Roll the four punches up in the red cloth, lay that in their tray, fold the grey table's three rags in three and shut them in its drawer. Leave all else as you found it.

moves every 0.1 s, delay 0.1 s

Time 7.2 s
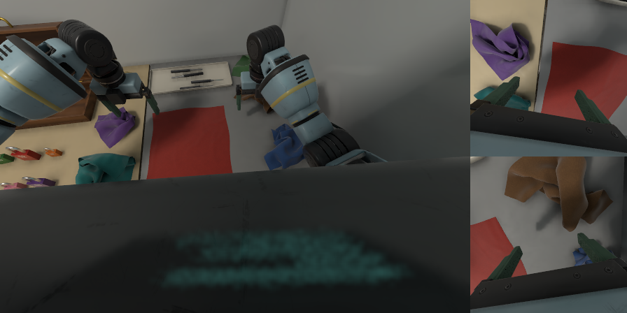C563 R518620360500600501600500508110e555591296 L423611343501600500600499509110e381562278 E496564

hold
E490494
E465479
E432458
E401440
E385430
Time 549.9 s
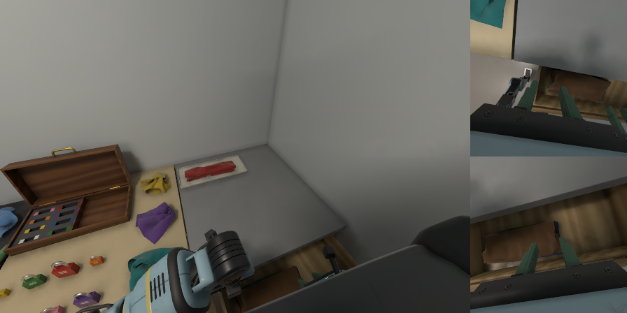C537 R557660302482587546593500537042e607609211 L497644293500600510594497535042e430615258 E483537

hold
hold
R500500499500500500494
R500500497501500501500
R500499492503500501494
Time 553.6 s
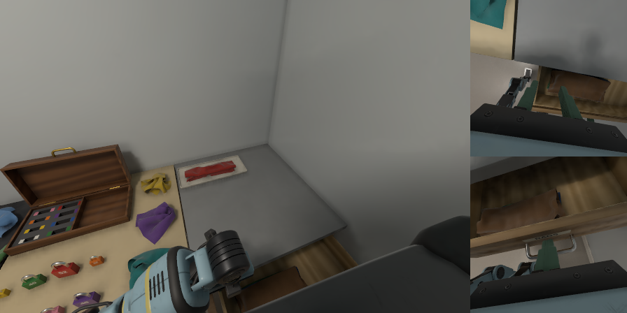C537 R559672278476576560593500537000e601591185 L497644293500600510594497535042e429615258 E483537

R498500506501501501500
R497500508502501501500
R496501510502500501500
R495501513503500501500
R494500517504500501500
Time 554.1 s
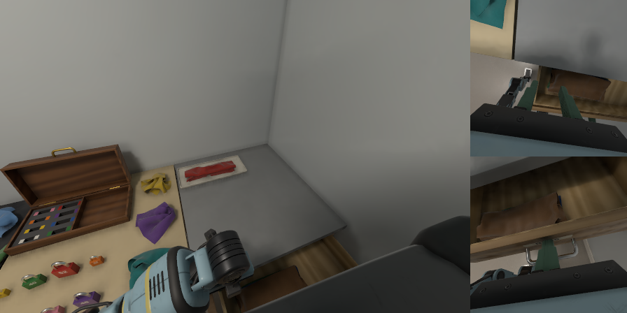C537 R558673282476575562593500536000e600594186 L497644294500600510594497534042e429615259 E483537

R493500519504500501500
R493500519504500502500
R493501519504500502500
R493501518504500501500
R493500518505500501500
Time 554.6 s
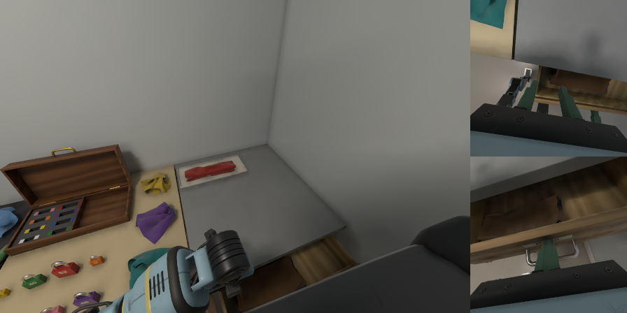C537 R554673290474570566593500536000e598599190 L497644294500600510594497534042e429615259 E483537

R493500518505500502500
R493500519504500502500
R493500519504500502500
R493500518504500501500
R493500518503500501500
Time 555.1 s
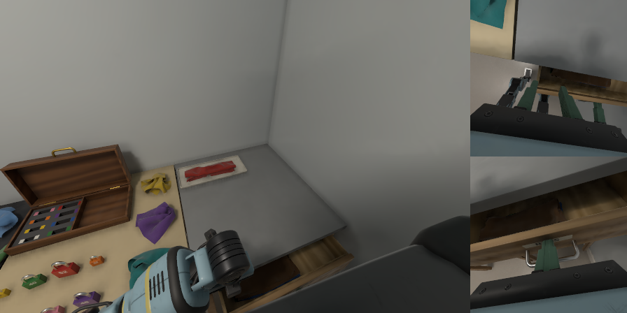C537 R551673298472564571593500536000e596605194 L497644294500600510594497534042e429615259 E483537

R493500518503500501500
R493500518504500502500
R493501518
R493501518503500501500
R493501519503500501500
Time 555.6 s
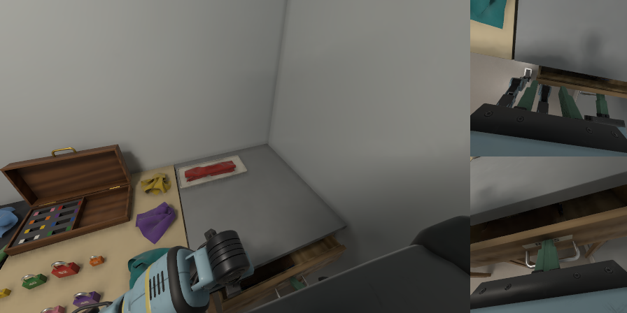C537 R548673306471560574593500536000e594610199 L497644294500600510594497534042e429615259 E483537

R493501518503500501500
R493500518503500501500
R493500518503500502500
R493500517503500502500
R494500515503500501500
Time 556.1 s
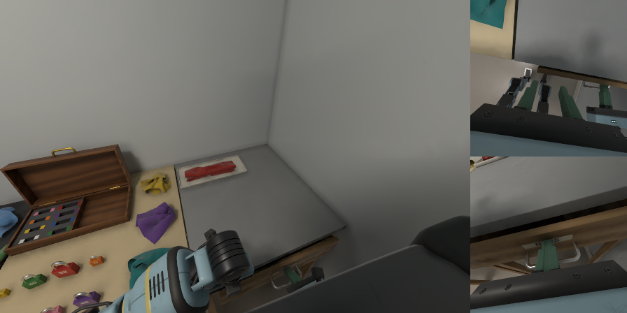C537 R545673314469556577593501537000e591615204 L497644294500600510594497535042e429615259 E483537

R496500512
R497500508
R498500505501500500500
hold
hold
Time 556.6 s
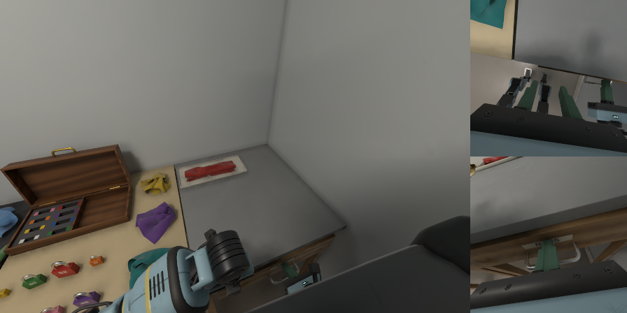C537 R544673317469554579593500536000e590618207 L497644294500600510594497534042e429615259 E483537

hold
R498500504
R498500505
R498500506
R497500507
R497500507
R498500506
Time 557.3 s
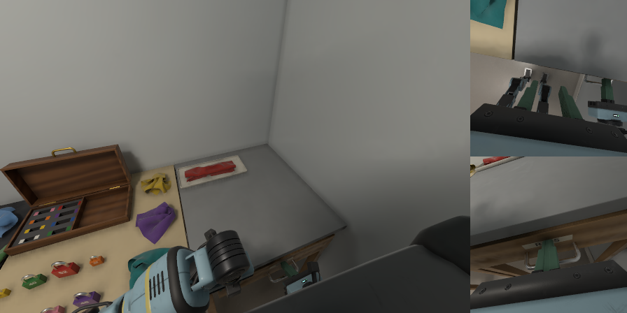C537 R543673318469554579593500536000e589618208 L497644294500600510594497535042e429615259 E483537

R498500506
R498500506
R498500506
R498500506
R497500507
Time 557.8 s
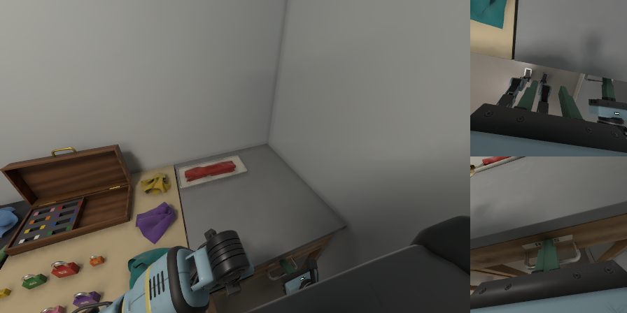C537 R543673320469554579593500536000e589619210 L497644294500600510594497534042e429615259 E483537

R497500507
R498500506
R498500506
R498500506
R498500506
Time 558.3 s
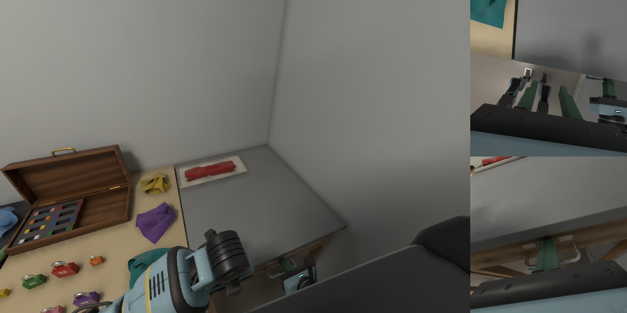C537 R542673322469554579593500536000e589620211 L497644294500600510594497535042e429615259 E483537

R498500506
R497500507
R497500507
R498500506
R498500506
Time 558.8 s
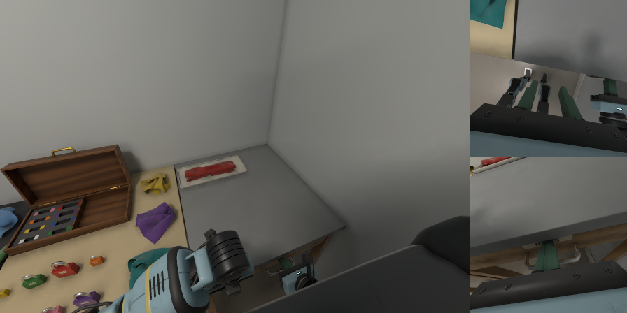C537 R541673324469554579593500536000e588621213 L497644294500600510594497535042e429615259 E483537

R498500506
R497500507
R497500508
R500500501
hold
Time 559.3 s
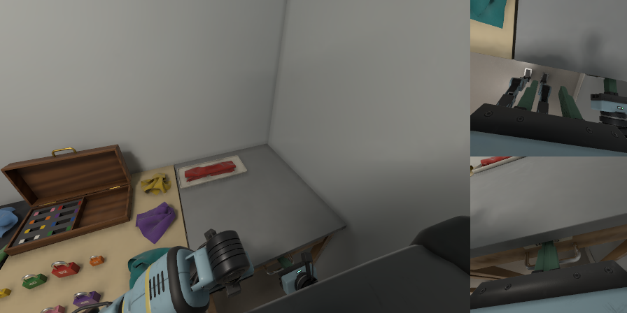C537 R541673324469554578593500536000e588622214 L497644294500600510594497535042e429615259 E483537

hold
hold
hold
hold
R500500500500500500540 L499500500500500500540
R500500499500500500540 L499499500501500500540e495496505
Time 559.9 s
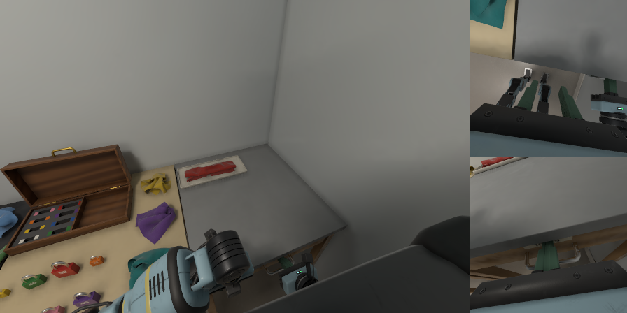C537 R541673324469553579593500536000e588621213 L497644293500600510594497534042e429615259 E483537

R502498495500500500540 L498498499501500501540e493493507
R503496491499500500540 L497497498502500501540e493493506
R505495489499500500540 L496496498503500501540e492494505
R505495488499500499540 L495497498503500501500e492494505
R505495488499500499540 L495497498502499501500e492494505
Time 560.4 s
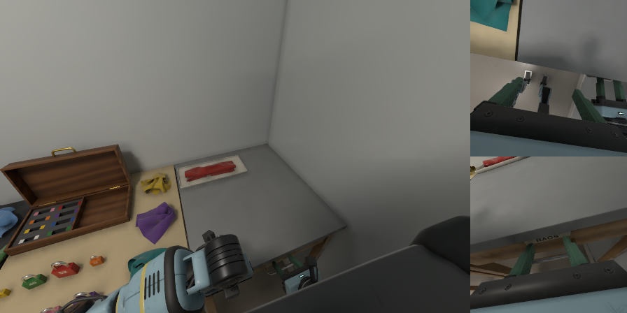C537 R543672320469554578593500537063e590619210 L495643293499599514594497534107e426612261 E483537

R504493489499500500539 L495495497503500501500e492493505
R504492488498500499500 L495495497503500501500e492493505
R504489489497500499500 L493494497504500501500e491492506
R504486490495500499500 L492493497504500502500e490492506
R504484491494500498500 L491492496504500502500e491491506
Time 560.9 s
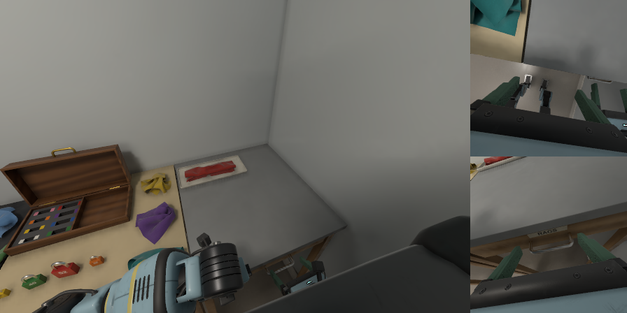C537 R545667314470558576593500537110e592615204 L492640291497598520594496535110e421608264 E483537

R504482492495500498500 L491491496505500502500e490490505
R504482492495500498500 L490492496505500502500e490490505
R503482492494500497500 L490492497504500502500e491490506
R503483492494500497500 L490492497504500502500e491490506
R503484492495500498500 L491492497504500501500e492490506
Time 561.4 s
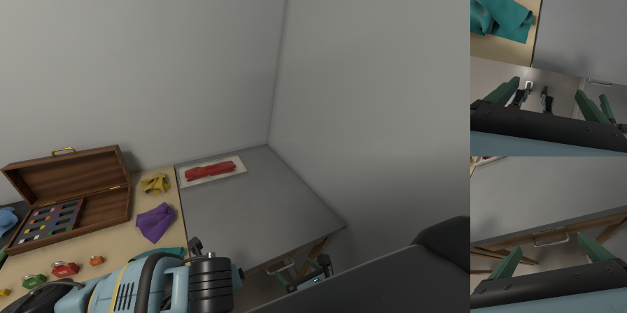C537 R547657309473567569593500536110e597612203 L487636289493596528594497534110e416603267 E483537

R503485493495500498500 L492493497504500501500e493490506
R502490495 L495495498503500501500e495491505
R501494498499500500500 L497497499e497491505
R501498500499500500500 Le499494503
hold
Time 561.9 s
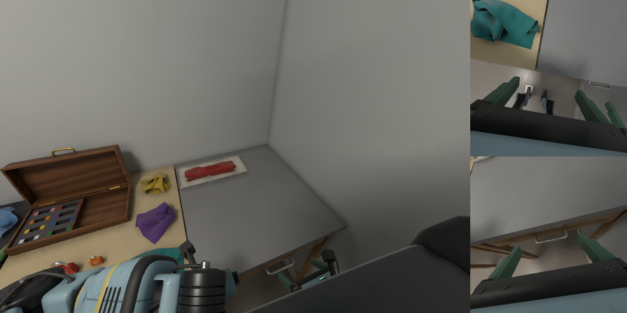C537 R548652306474572565593500536110e599610203 L484633288492594533594496534110e413598270 E483537

hold
hold
hold
hold
hold
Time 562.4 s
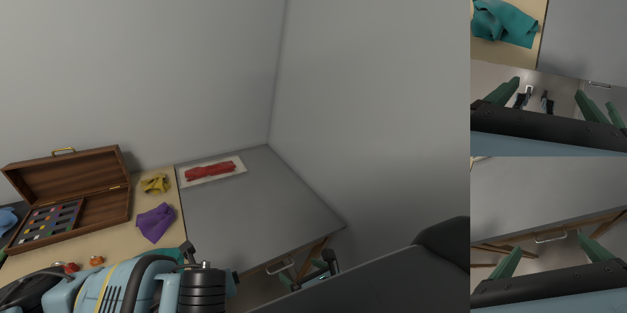C537 R548652307475572565593500536110e599610203 L484633288492594533594496534110e412598270 E483537

hold
hold
hold
hold
hold
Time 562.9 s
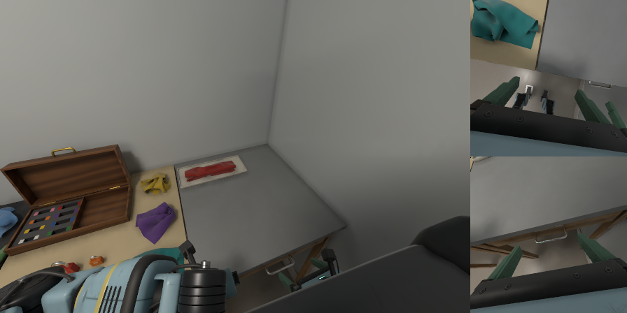C537 R548652307475572565593500536110e599610203 L484633288492594533594497534110e412598270 E483537

done
